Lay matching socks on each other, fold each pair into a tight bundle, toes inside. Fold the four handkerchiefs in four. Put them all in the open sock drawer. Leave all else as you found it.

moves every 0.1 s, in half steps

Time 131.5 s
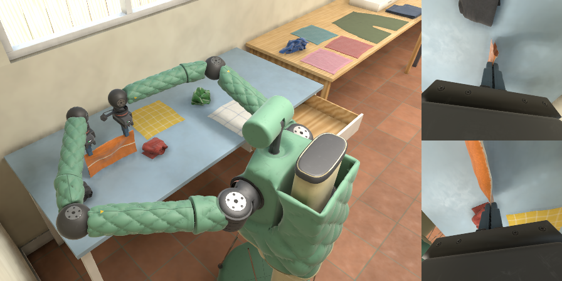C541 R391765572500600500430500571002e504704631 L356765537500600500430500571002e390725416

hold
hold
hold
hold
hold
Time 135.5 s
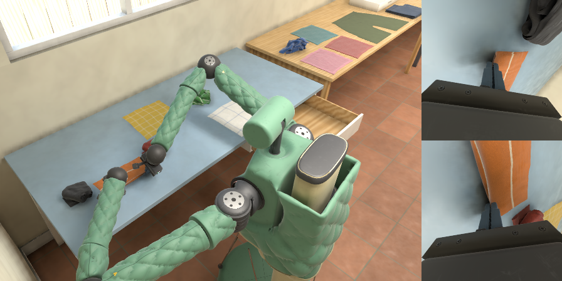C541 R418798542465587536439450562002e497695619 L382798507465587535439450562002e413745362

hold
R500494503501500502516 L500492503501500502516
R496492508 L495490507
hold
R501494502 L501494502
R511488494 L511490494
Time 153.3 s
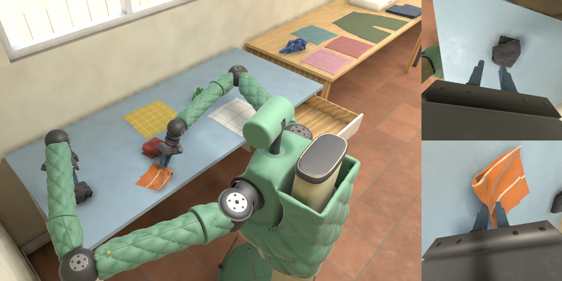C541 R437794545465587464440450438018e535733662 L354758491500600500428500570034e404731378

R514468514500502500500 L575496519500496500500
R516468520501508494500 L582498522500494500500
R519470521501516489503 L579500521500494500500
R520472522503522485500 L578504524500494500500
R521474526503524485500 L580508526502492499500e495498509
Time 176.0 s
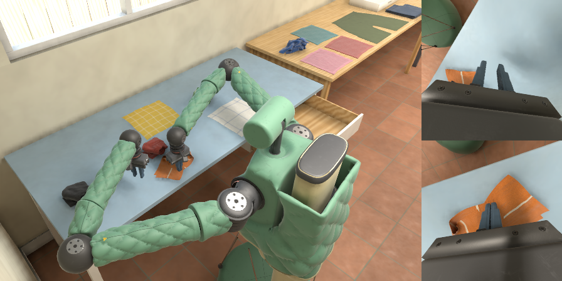C541 R458799546500600500426500433001e522717651 L415778515501600500404501527025e397732391

R508500504
R507500505
hold
hold
hold
R504490502500496500500
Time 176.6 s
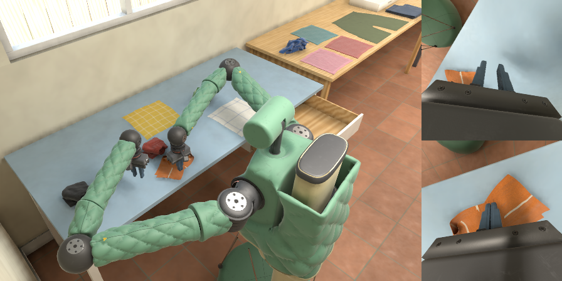C541 R458799547500600500426500433001e523717652 L415778515501600500404501527025e397732391

R505476503500494500500 L504496502
R508460509501490502500 L507496505
R510450515501484502500 L508496507
R509454518500476500500 L509498508
R507464518502468499500e515494509 L510500510
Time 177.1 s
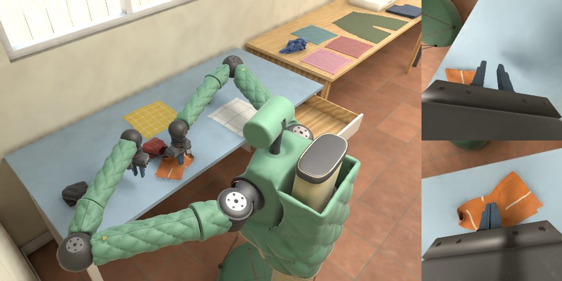C541 R460791549500600500435500424000e527714653 L416778516501600500404501527025e397732392

R505472522500464500500e518498509 L514502512
R506472526500462500500 L517504515
R509476531500464500500 L521506519
R508476535500462500500 L523506522
R508480535500462500500 L523506522
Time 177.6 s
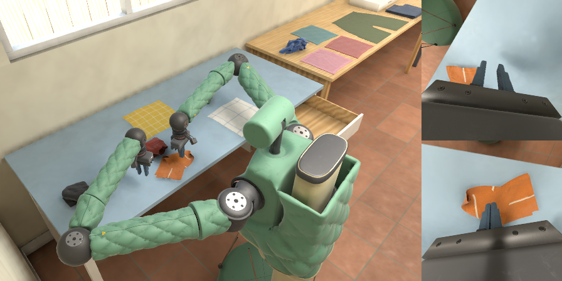C541 R461784556500600500463500407000e534713657 L420779520501600500404501527025e395732397

R506482536500462500500 L522508521e489496532
R508488535500464500500 L521508519
R506492533500464500500e524512514 L522506518
R507496531502464499500 L519506518
R507496531503462500500 L519506518
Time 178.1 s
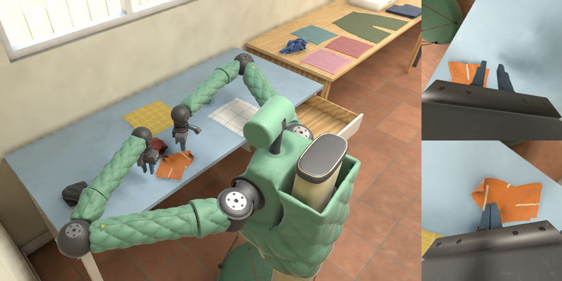C541 R462782565500600500495500400000e542715661 L425782525501600500404501527025e393731404

R507500531500462500500 L519506518
R505500532500464500500 L519506518
R505502532500464500500 L521506519
R505504532500462500500e521518514 L521506519
R505506532500462500500e520516512 L519506518
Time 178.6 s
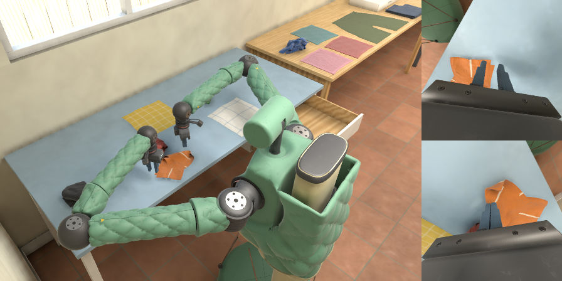C541 R463783573500600500525500403000e548720665 L429784530501600500404501527025e391731410

R505506532500464500500 L521506516
R506508526500470500500 L518506513
R504506520501478502500 L513504510
R503502510501488502500
R503498503 L504498502
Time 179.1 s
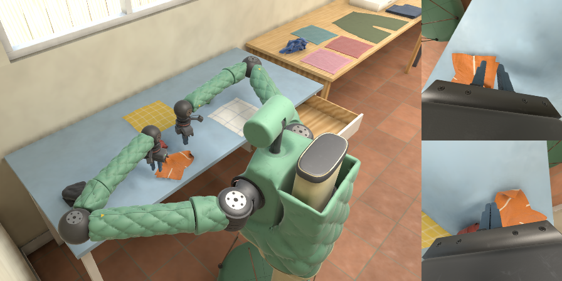C541 R463785579500600501550501414000e553723667 L432786533501600500404501527025e390731415

hold
hold
R501496494500508500506 L497494497
R500496487500516500509 L494492492500500500503
R498494478500526500500 L487488484
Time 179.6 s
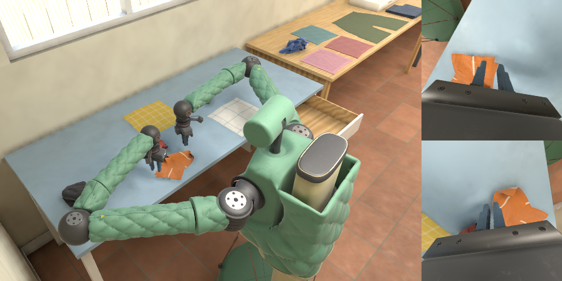C541 R463785578500600501544501410009e551722667 L431786532501600500404501527026e390731413

R497494474500534500507 L484486480
R496494470500538500500e472490487 L482484478
R496494470498538501506e474490487 L484484480
R496494473498538501500e474494487 L485484481
R499496473500538500507e472496487 L485484481
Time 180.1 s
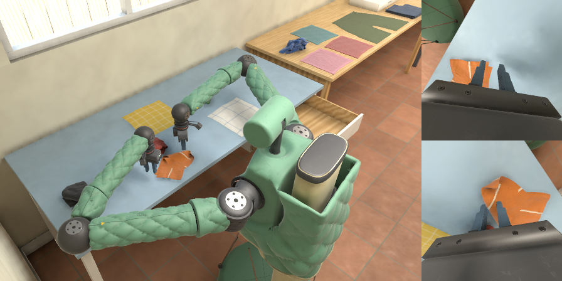C541 R462784571500600500515500401022e546719664 L427783527501600500404501527028e392731406

R499498473500538500500e470496485 L485486481
R497498471500538500506e474490487 L485488481500500500503
R496496470498538501500e473492486 L486488483
R497496471500538500500 L487490484498500501504
R498500466501538502500 L486490483
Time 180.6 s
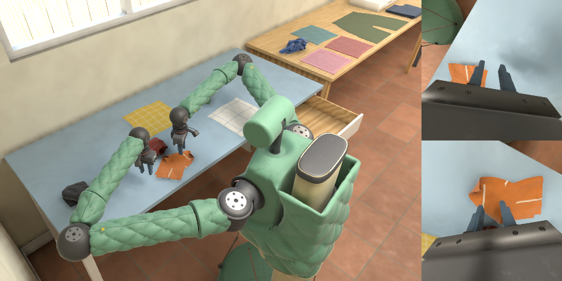C541 R460784563500600501478501403035e539715660 L422780522501600500404501527032e394731400

R497504458501538502500 L482490481
R495508453498538501500 L480490478
R495512453498536501500 L482490478500500500504
R495518455500536500500e456500474 L484490480e508500481
R496518457500538500500e457496473 L486490483
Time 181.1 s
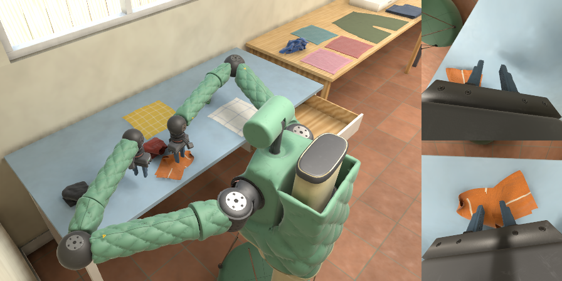C541 R458788551500600501447501415035e529714654 L417778517501600500404501527036e396732394

R498518466500538500500 L490492488
R500522474498536501500 L492492491
R500530487498526501500
R502540496500516500500 L502496499
R503538500500506500500 L503498500
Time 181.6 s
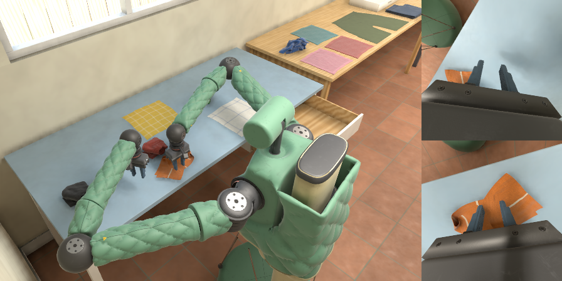C541 R458796547500600501428501430035e523715651 L415778515501600500404501527036e397732391

R503530500
R503514500
hold
hold
R503498500
R503502500
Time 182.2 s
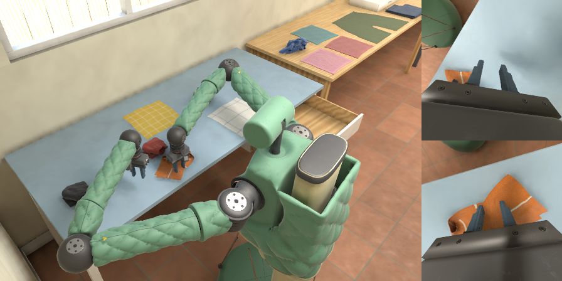C541 R458799546500600500428500430035e522718651 L415778515501600500404501527036e397732391

R503504500
R502504499
R502506499
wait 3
R503504500
hold
R503504500500500500495
hold
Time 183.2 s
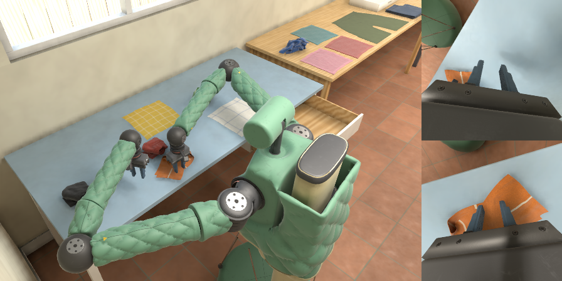C541 R458799546500600500428500430030e522718651 L415778515501600500404501527036e397732391

hold
hold
R503506500500500500495
hold
R503504500500500500495
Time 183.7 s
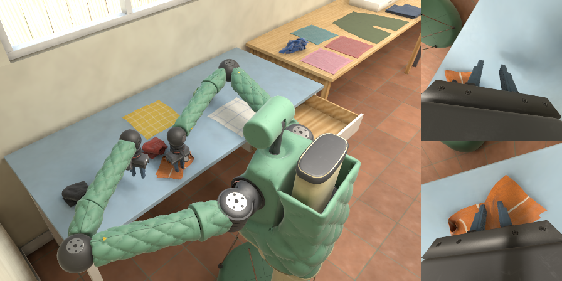C541 R457799546500600500428500430026e522718651 L415778515501600500404501527036e397732391

hold
R503504500500500500495
hold
R503504500500500500495
hold
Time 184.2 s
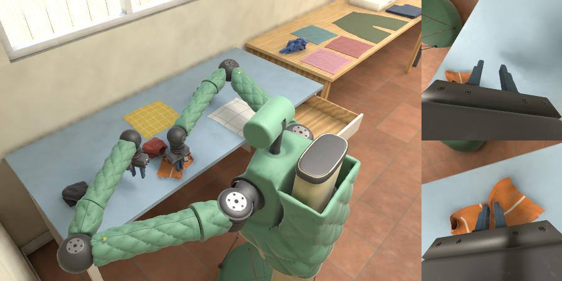C541 R457799546500600500428500430012e522718651 L415778515501600500404501527036e397732391

R503506500500500500494
R503506500500500500494
R503504500
hold
hold
hold
hold
R503506500
hold
R503504500
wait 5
R503506500
hold
R503504500
hold
hold
hold
R503506500
hold
R503504500
hold
hold
hold
hold
R503506500
hold
R503504500
hold
hold
hold
hold
R503506500
hold
R503504500
hold
hold
hold
R503506500
hold
R503504500
hold
hold
hold
hold
R503506500
hold
R503504500
hold
hold
hold
R503498503
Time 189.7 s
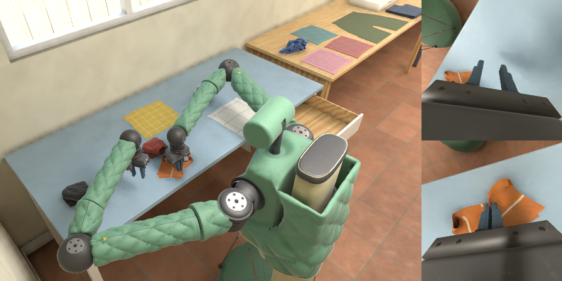C541 R458799546500600500428500430004e522719651 L415778515501600500404501527036e397732391

R501488504
R499474506
R498462507
R499458508
R499460508
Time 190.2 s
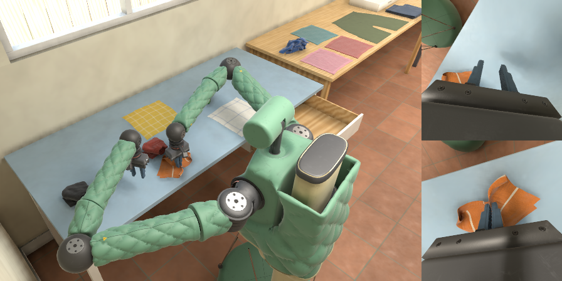C541 R457793548500600500428500430004e524716652 L415778515501600500404501527036e397732391

R499468506
R500476503
R501486502
R501494502502500499500
R503498500
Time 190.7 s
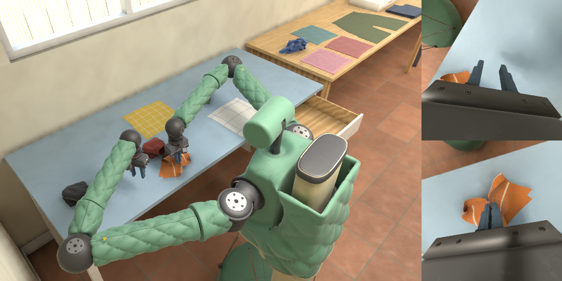C541 R456788549500600500428500430004e525714652 L415778515501600500404501527036e397732391

hold
hold
hold
R498514501e493512501
R495532504e490520500
R493542503
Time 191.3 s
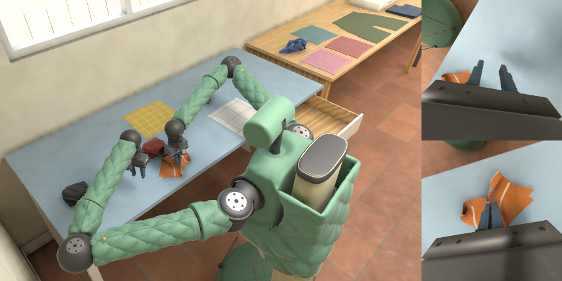C541 R456792549501600501428501430004e524715652 L415778515501600500404501527036e397732391

R493538503
R496522501
hold
hold
hold
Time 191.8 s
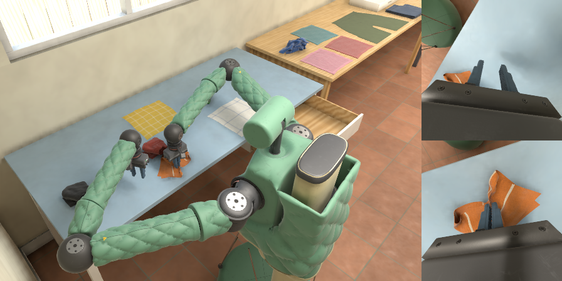C541 R454797549501600501428501430004e523718652 L415778515501600500404501527036e397732391

R503498500498500501523
hold
hold
hold
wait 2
R503496500
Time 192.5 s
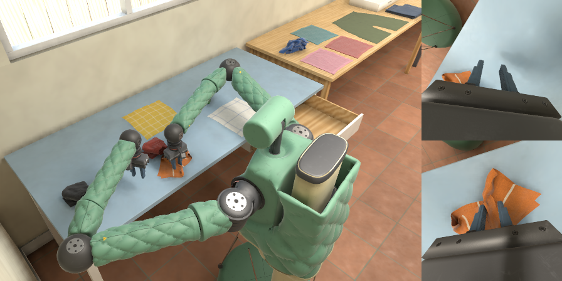C541 R454797549500600500428500430027e523718652 L415778515501600500404501527036e397732391

R501486502500498500500 L499494498500506500500
R501474502500498500503 L493490495501514502500
R503458500500496500503 L484488490501524502500
R504450499500494500500 L476486486500532500500
R502456499500492500500e502480496 L470488485500534500500
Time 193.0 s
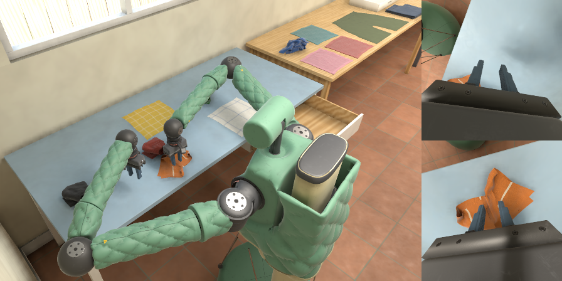C541 R454789549500600500431500428030e524715652 L411776513501600500410501544036e398732389

R500466500500488500500 L467490485500536500500
R499478498500478500500 L473494489500534500500
R497488497500470500503 L478496492500532500500
R494492492500464500500 L479498494501532502500
R490494488500464500500 L478498492501532502500
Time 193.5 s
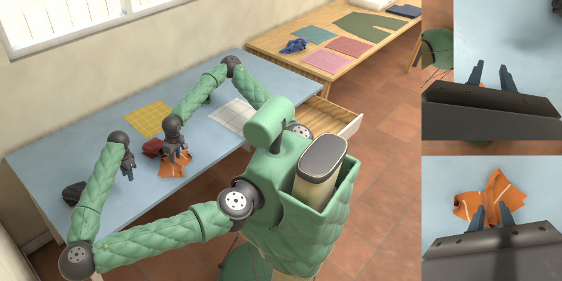C541 R453785548500600500450500414033e524713651 L403775510501600500428501569036e400734385

R486492486500464500500 L478498492501532502500e502504496
R484494487500462500500 L478496492498532501500
R484494487500464500500 L479496494498532501500
R484496487500464500503e476510486 L479496496500532500500
R486496486501464502500 L482498497501532502500
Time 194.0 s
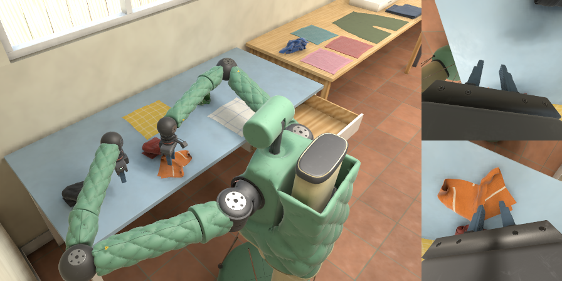C541 R448784545501600500480501402033e519715648 L397775509501600500450501587036e400735384

R486496486501462502500 L483496495501532502500
R485498484500464500500 L486496496500532500500
R482502484500464500500 L485496497500536500500
R479508484498466501500 L486498498501536502500e498502504
R482512484498466501500 L489498499501536502500e498500504
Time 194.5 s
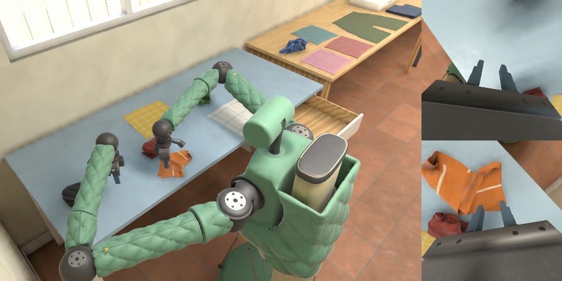C541 R444785541500600501509501400036e513718645 L393775508501600500476500597036e401736383

R486514486500472500500 L494496499500530500500e497502505
R492512491500480500500 L498496501500522500500
R496506495500490500500
L503496500
hold
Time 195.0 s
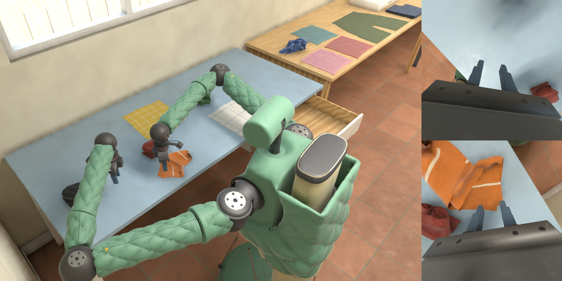C541 R441788539500600500525500403036e510721643 L392775508501600500492500600036e401736383

hold
R500512503
R497526503
R497534503
R496534501
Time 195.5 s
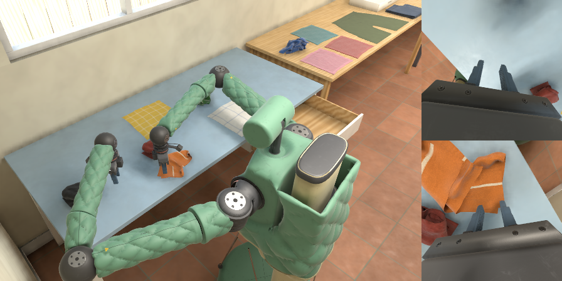C541 R440793539501600500524500403036e509723643 L392775508501600500492500600036e401736383

R498534501
R501532502e492520496
R503520500
hold
hold
hold
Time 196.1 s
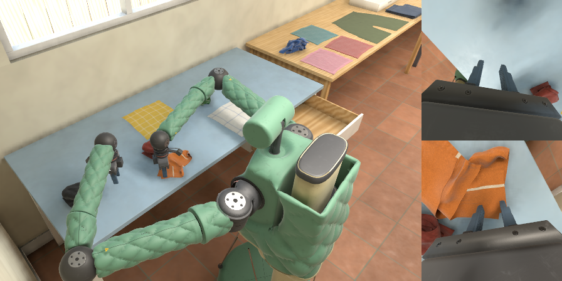C541 R440799539500600500524500403036e508726643 L392775508501600500492500600036e401736383

R503498500
R503500500
R503502500
R503504500
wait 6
R503502500500500500494
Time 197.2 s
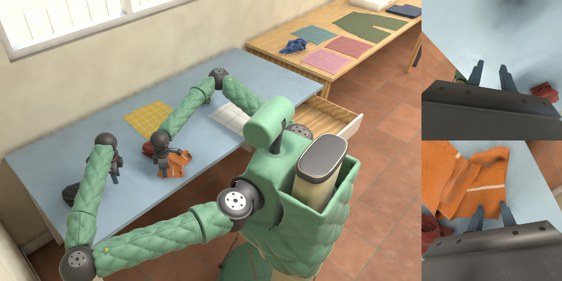C541 R440799539500600500524500403036e508727643 L392775508501600500492500600036e401736383

hold
hold
hold
R503502500500500500495
hold
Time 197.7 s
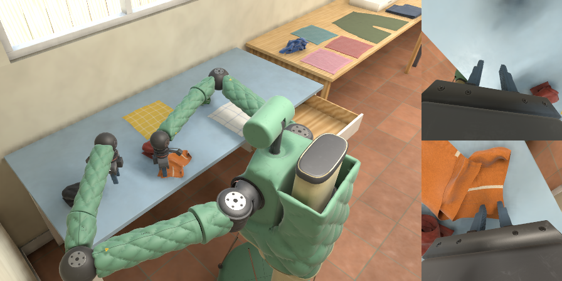C541 R440799539500600500524500403025e508727643 L392775508501600500492500600036e401736383

hold
R503504500
R503504500500500500495
R503502500
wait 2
R503502500500500500496
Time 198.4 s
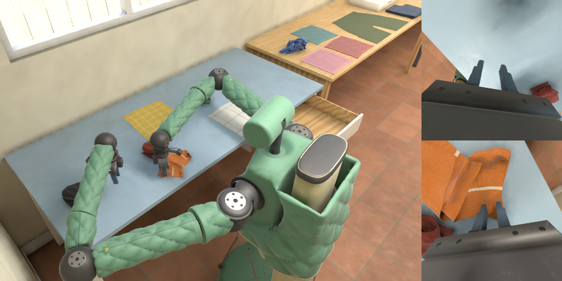C541 R440799539500600500524500403021e508727643 L392775508501600500492500600036e401736383

hold
hold
hold
R503504500501500502495
hold
R503502500
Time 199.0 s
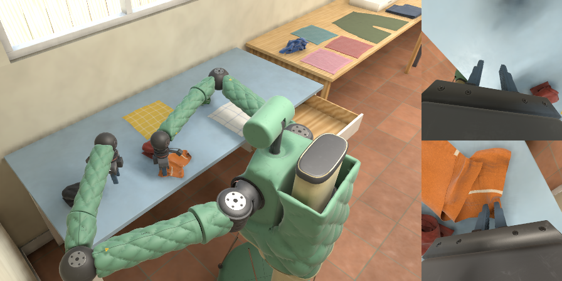C541 R440799539500600500524501403012e508727643 L392775508501600500492500600036e401736383

hold
R503502500500500500494
R503502500500500500494
R503504500
hold
R503502500
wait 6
R503504500
hold
R503502500
hold
hold
hold
hold
hold
R503504500
hold
R503502500
hold
hold
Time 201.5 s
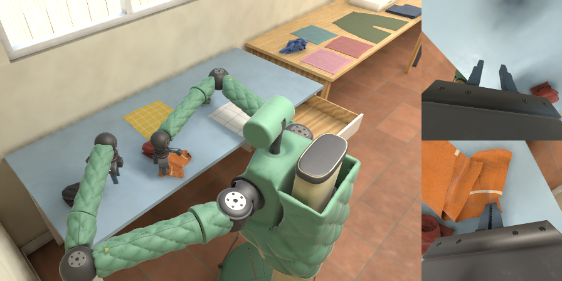C541 R440799539500600500524500403004e509727643 L392775508501600500492500600036e401736383

hold
hold
hold
R503504500
hold
R503502500
hold
hold
hold
hold
hold
R503504500
hold
R503502500
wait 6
R503504500
hold
R503502500
hold
hold
hold
hold
hold
R503504500
hold
hold
R503496500
R506486501499504498500
R510472502499506498495
R514462504500510500500
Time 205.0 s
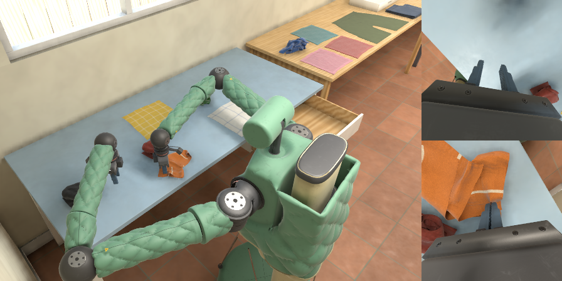C541 R440796540500600500521500402002e509726644 L392775508501600500492500600036e401736383

R515460503500512500500
R518462503500518500500
R519466505500524500500
R523466507500528500500
R526468507500530500500
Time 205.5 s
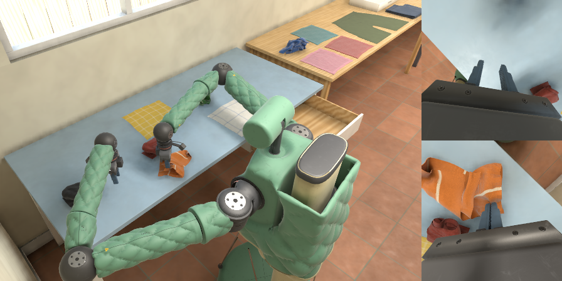C541 R445787541500600500502500400002e513720646 L392775508501600500492500600036e401736383

R529468507500530500500
R525476506500522500500e513486507
R519482505500516500500e510486502
R511490501e502496499
hold
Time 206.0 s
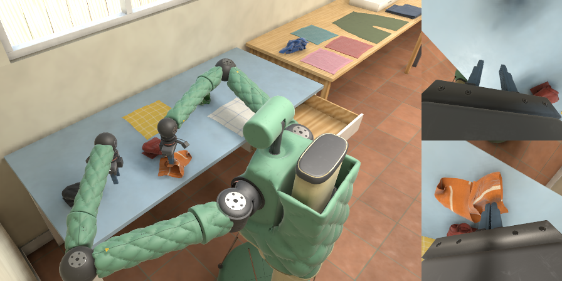C541 R449783542500600500487500401002e517715647 L392775508501600500492500600036e401736383

R503498500
hold
R504496502500502500500
R507492502500508500500
R512486506500516500500
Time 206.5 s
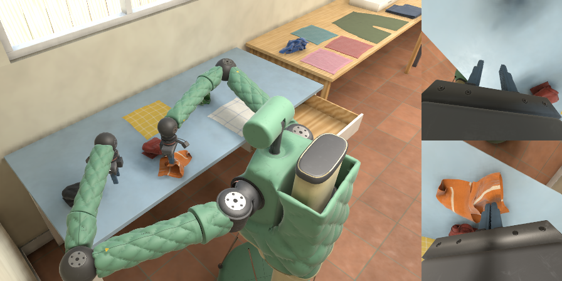C541 R450782542500600500484500401002e518715647 L392775508501600500492500600036e401736383

R519482511500526500500
R523476512500534500500 L504496502
R524474514500540500500 L505496503
R524476514500540500500 L505496503
R525478516500538500500e522480508 L505498503
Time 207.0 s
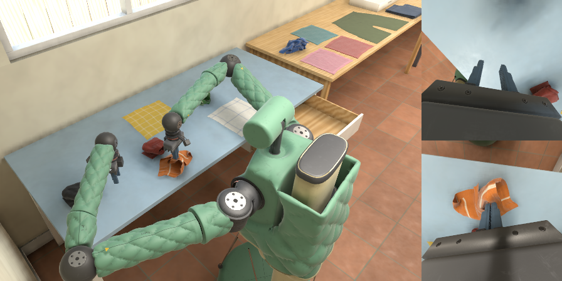C541 R455777546500600500454500411002e523711650 L392775508501600500492500600036e401736383

R524480514500538500500 L507498505
R523480515500538500500 L507496505
R523484515500538500500 L508496507
R521486516500538500500 L506496508
R521488516500538500500 L509498508
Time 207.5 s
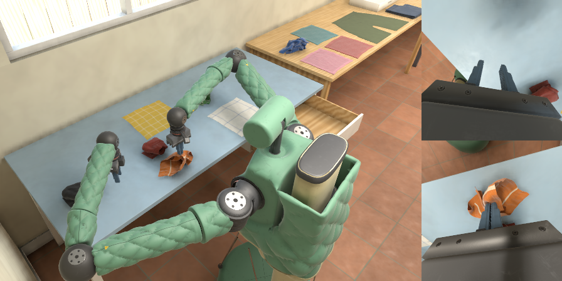C541 R460774549500600500430500429002e530706653 L393775509501600500492500600036e400736384

R521490514500540500500e521486506 L512498508
R521490514500538500500e521484504 L516498510
R521490514502538499500 L518498513e492492519
R520492515500538500500 L523500515e490496523
R518492513500538500500 L526500520e489496524
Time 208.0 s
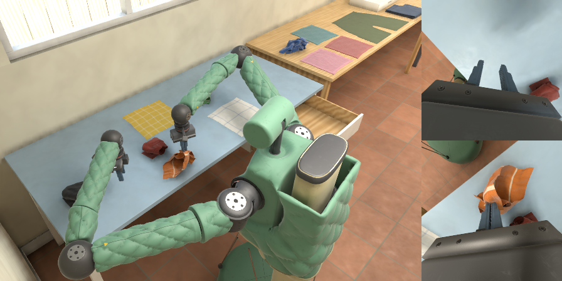C541 R465772553501600500408501461002e537701654 L397776513501600500492500600036e399735387

R520492515500538500500 L530502522
R518492513500538500500 L533502522
R517494515500538500500 L533502522
R517496515500538500500 L533502522
R518496516500538500500 L534502524
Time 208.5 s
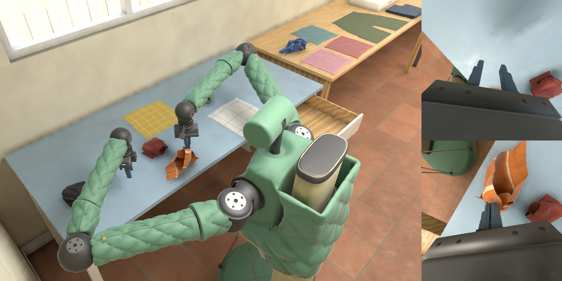C541 R469771557501600500400501494002e543698656 L405777519501600500492500600036e396734393

R518496516500538500500e521492506 L539504525
R518498519500538500500e522490505 L544506529
R518500519500538500500 L548510531
R516502520500536500500 L551512531
R515502519501532502500 L551512531500502500500
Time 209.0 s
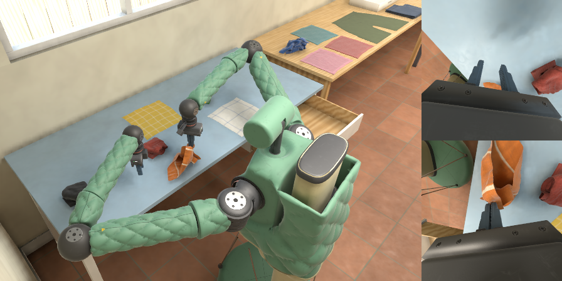C541 R473772562501600499404501527002e550695658 L417780526501600500492500600036e393734401

R515504516503530500500 L551512531e485498548
R515504516502530499500 L551512531e485498548
R515506516500530500500 L551512531e485500548
R514506514500528500500 L549514529e487502554
R513506513500526500500 L548514528
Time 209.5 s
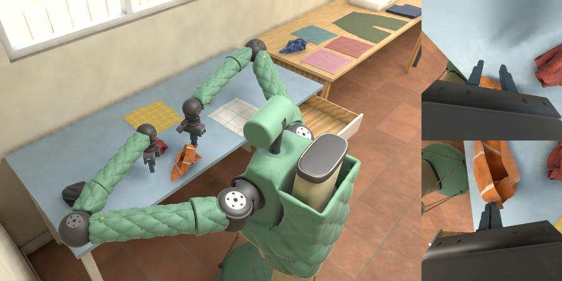C541 R476774566501600500414501551002e555694659 L429784534501600500493500600036e390733413

R510504510500520500500 L542512523
R509504508500514500500 L531508516
R505500503500508500500 L518502509
hold
hold
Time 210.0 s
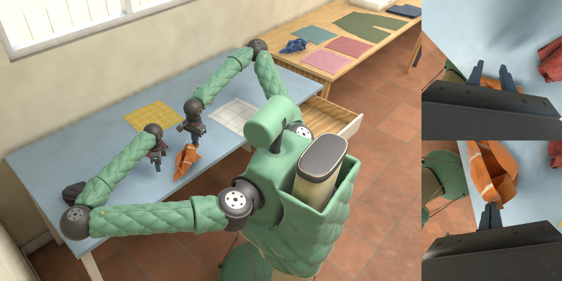C541 R477775567501600500419501558002e557694660 L434786537501600500493500600036e388733419

R503498500
hold
hold
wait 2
L506496498500492500500
L509494495500484500500
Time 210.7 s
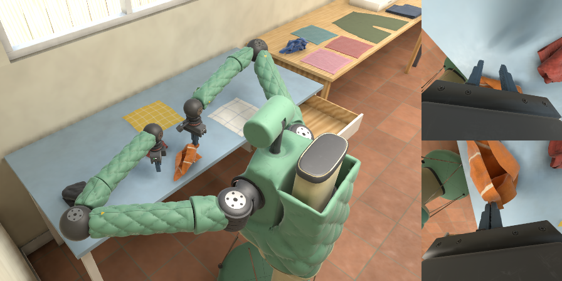C541 R477775567501600500418501558002e557695660 L434786536501600500489500599036e388733419

L512492493500474500500
L515492490498468501503
L518492491498464501500
L520492489500462500500e502490499
L517492489500462500500
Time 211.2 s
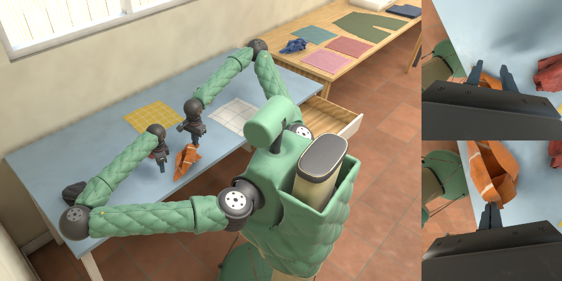C541 R477775567501600500418501558002e557695660 L438785534500600500460500592039e389731418

L517492489499464498500
L517496489499464498500
L517496489500462500500
L517496489500462500500
L517496489500464500500
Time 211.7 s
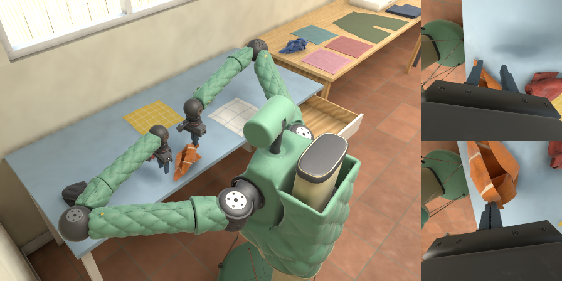C541 R477775567501600500418501558002e557695660 L441784531501600500435500576039e389730417

L518496491500464500500
L519498492500464500500
L521498494497464500500e498494507
L522498495497462500500e498492510
L523496497500462500500e499492508
